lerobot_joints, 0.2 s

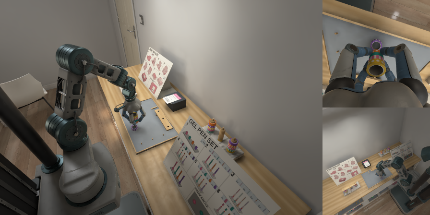R joints -90 62 23 118 0 39 -32, 361 328 77, 0 0 -100, 50 87 0, 37, tips 0 -27 157, 27 0 157, 0 29 157, -28 0 157. Torso joints 582. Base. Camera 218 -404 757, 31 71 -64, 89 -44 -5
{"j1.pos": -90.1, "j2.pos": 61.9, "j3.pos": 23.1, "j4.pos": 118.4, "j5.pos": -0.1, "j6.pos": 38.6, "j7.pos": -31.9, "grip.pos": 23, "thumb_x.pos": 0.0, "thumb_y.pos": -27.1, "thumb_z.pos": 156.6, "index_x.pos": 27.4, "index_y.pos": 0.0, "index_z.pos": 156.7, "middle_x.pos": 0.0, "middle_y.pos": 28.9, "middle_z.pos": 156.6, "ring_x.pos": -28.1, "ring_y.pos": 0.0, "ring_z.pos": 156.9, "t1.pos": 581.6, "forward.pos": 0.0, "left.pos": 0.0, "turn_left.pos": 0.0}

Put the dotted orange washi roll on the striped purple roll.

{"j1.pos": -90.4, "j2.pos": 62.1, "j3.pos": 22.8, "j4.pos": 119.1, "j5.pos": -0.1, "j6.pos": 38.1, "j7.pos": -31.9, "grip.pos": 14, "thumb_x.pos": 0.0, "thumb_y.pos": -22.6, "thumb_z.pos": 154.8, "index_x.pos": 18.7, "index_y.pos": 0.0, "index_z.pos": 153.8, "middle_x.pos": 0.0, "middle_y.pos": 20.7, "middle_z.pos": 153.2, "ring_x.pos": -18.9, "ring_y.pos": 0.0, "ring_z.pos": 153.4, "t1.pos": 581.7, "forward.pos": 0.0, "left.pos": 0.0, "turn_left.pos": 0.0}
